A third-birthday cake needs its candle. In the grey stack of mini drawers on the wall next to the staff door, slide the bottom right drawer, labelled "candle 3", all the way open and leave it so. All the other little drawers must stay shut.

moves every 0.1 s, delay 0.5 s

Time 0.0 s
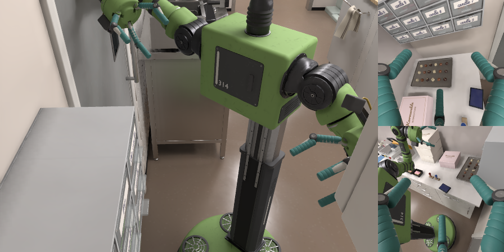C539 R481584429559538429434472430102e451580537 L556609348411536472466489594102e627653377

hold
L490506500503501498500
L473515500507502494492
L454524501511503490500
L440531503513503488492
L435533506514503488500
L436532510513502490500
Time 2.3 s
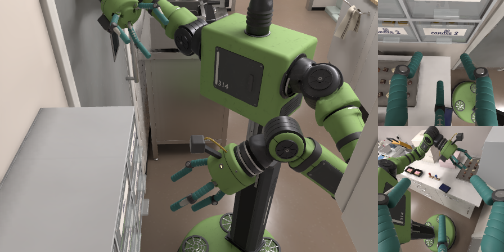C539 R480584429559538429434472430102e451580537 L499633358423564497465463586072e603635354

hold
L499500500
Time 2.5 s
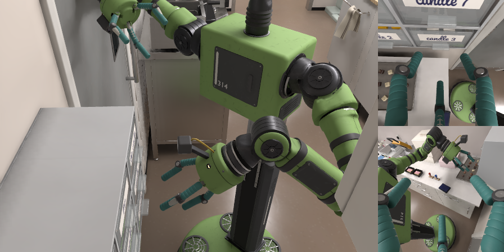C539 R480584429559538429434472430102e451580537 L496634359424565497465462586072e597637353

hold
L500500500
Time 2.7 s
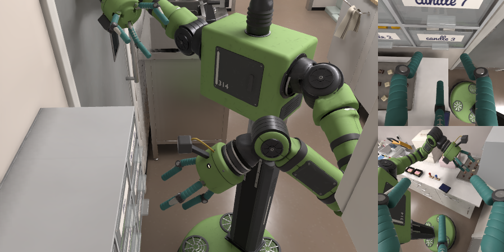C539 R481584429559538429434472430102e451580537 L496634359424565497465462586072e597637353

hold
hold
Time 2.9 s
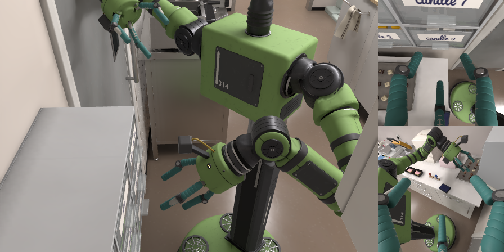C539 R481584429559538429434472430102e451580537 L496634359424565497465462586072e597637353

hold
L491508499500499500500
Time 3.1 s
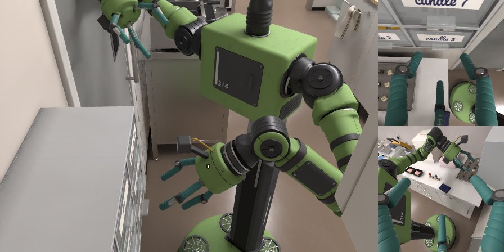C539 R480584429559538429434472430102e451580537 L496634359424565497465462586072e597637353

L484515498
L477522498
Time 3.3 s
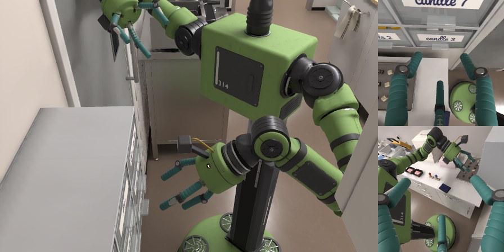C539 R481584429559538429434472430102e451580537 L496634359424565497465462586072e597637353

L475523497
L478520498
L483516498
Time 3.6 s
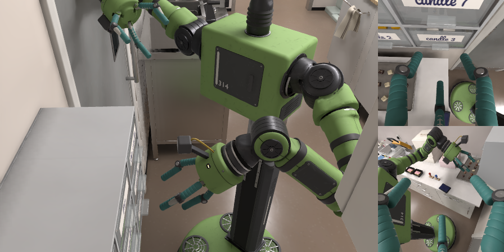C539 R481584429559538429434472430102e451580537 L496634359424565497465462586072e596637353

L490510499
L494506500
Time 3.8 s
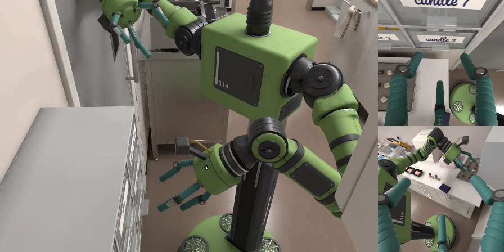C539 R481584429559538429434472430102e451580537 L494636359424565497464462585072e595638354

hold
hold
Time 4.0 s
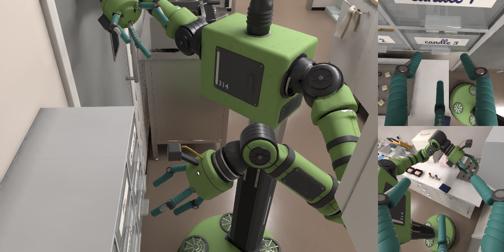C539 R481584429559538429434472430102e451580537 L490639358424565497464462585072e592640354

hold
L499501500500500500461
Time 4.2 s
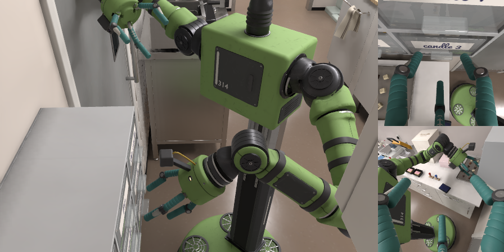C539 R480584429559538429434472430102e451580537 L487642358424565497464462585072e590641354

hold
hold
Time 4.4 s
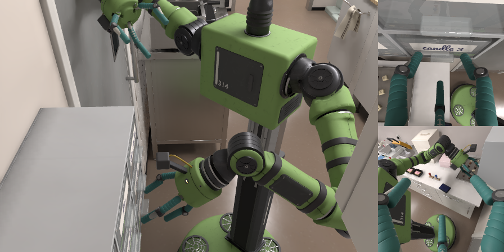C539 R481584429559538429434472430102e451580537 L486643358424565497464462585072e589642355

hold
hold
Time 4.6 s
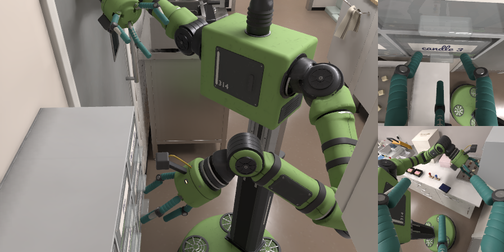C539 R481584429559538429434472430102e451580537 L486644358424565497464462585072e589642355

hold
L501500499
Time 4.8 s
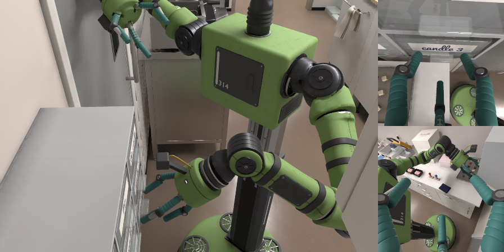C539 R481584429559538429434472430102e451580537 L486644358424565497464462585072e589642355

L507500499
L515500500
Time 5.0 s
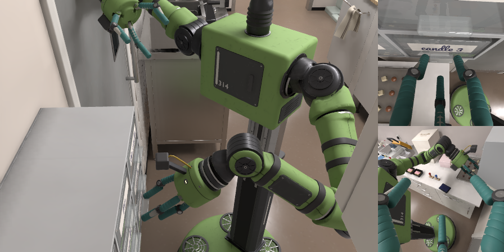C539 R481584429559538429434472430102e451580537 L486644358424565497464462585048e589642355

L528500500
L539500501
L547500501
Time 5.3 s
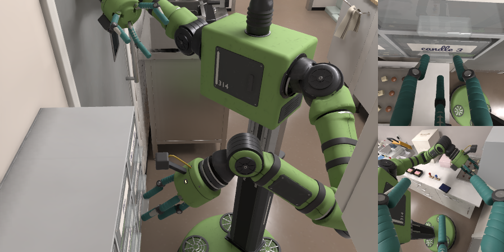C539 R481584429559538429434472430102e451580537 L486644358424565497464462585047e589642355

L552500501
L551500501
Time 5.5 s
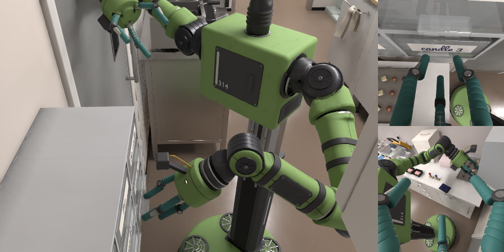C539 R480584429559538429434472430102e451580537 L486644358424565497464462585047e590642355

L547500501
L540500501
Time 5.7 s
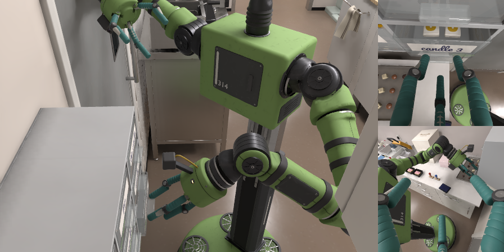C539 R480584429559538429434472430102e451580537 L490644358424565497464462585047e593642355

L532500501
L523500501
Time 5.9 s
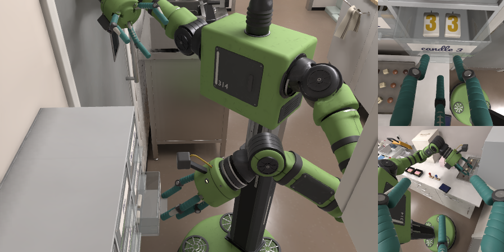C539 R480584429559538429434472430102e451580537 L497644359424564497464462585047e600641356

L516500500
L510500500
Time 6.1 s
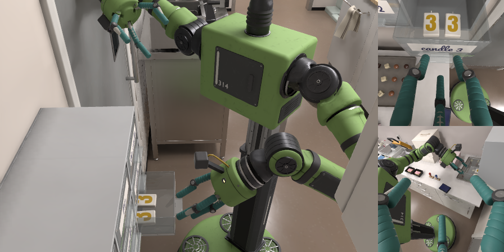C539 R481584429559538429434472430102e451580537 L505644359423564497464462585047e609638357

hold
hold
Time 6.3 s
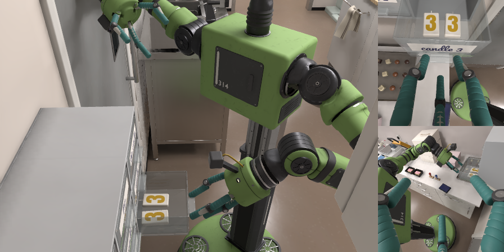C539 R481584429559538429434472430102e451580537 L511644359423564497464462585047e618634360

hold
hold
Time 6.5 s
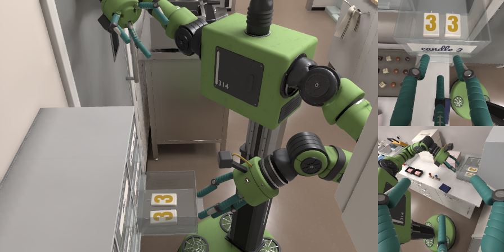C539 R481584429559538429434472430102e451580537 L515644359423564497464462585047e624630361

L503500500500500499525
hold
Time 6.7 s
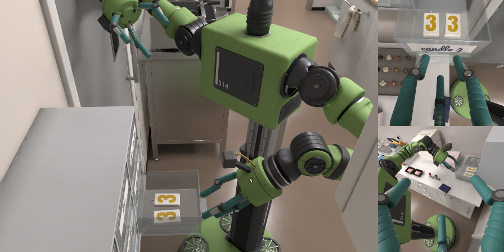C539 R480584429559538429434472430102e451580537 L516644359423564497464462585047e626628362

hold
hold
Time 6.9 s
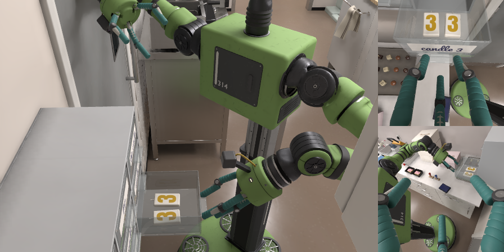C539 R480584429559538429434472430102e451580537 L516644359424564497464462585047e627628363

L500499500500500500530
L507492500
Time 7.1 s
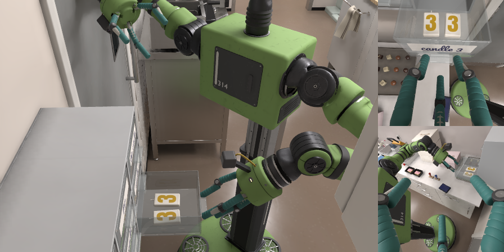C539 R480584429559538429434472430102e451580537 L516644359424565497464462585048e627628363

L515483500
L524474501
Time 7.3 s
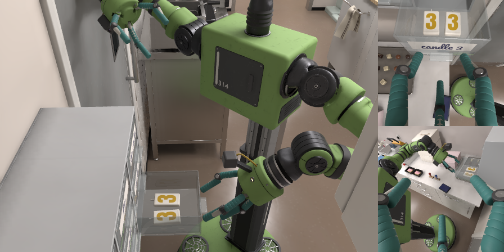C539 R481584429559538429434472430102e451580537 L517644359424565497464462585073e627627363

L528469502e534416524
L529466503e534404534
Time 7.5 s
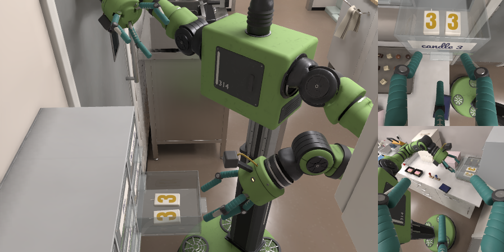C539 R481584429559538429434472430102e451580537 L517644359424565497464462585075e627627362

L528465502
L525467500501499501500
